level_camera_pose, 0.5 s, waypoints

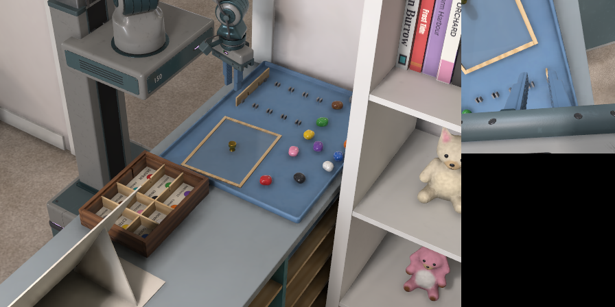R 5 1186 1662, 1 100 0, -68 1 73, 26. Base. Camera 1291, 0 65 76, 100 0 0
R501796666501600500432501573026 B500500500

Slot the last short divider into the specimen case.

R513802687500600500416500555026
